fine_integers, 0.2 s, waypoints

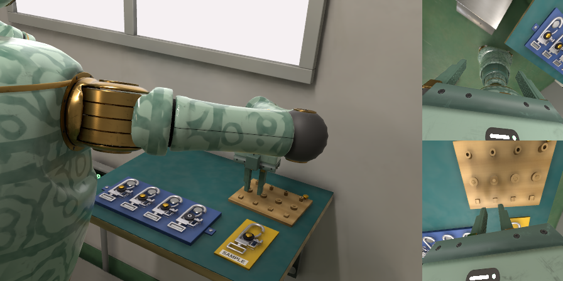R 465 -444 61, 1 0 -100, -23 -97 -1, 25. L 318 99 199, 0 0 -100, 1 -100 0, 110. Camera -477 -493 629, 89 16 -42, 21 -98 6
46503,-44368,6127,-31155,3701,-182,2494,31814,9931,19915,-31415,-94,37,11000

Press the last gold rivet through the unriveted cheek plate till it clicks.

48769,-49179,6063,-30899,5920,-240,2494,31854,9950,19891,-31412,-8,9,11000
